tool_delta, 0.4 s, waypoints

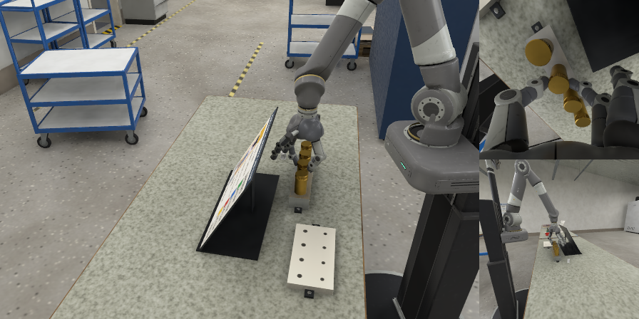R 195 738 1140, 0 100 0, -72 0 69, 33, tips 0 -30 176, 30 100 174, 0 26 178, -30 100 174. Base. Camera 854, -1 54 84, 100 2 0

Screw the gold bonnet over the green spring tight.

R500500499500500547485t500514496i500498501m500480493r500498501 B500500500
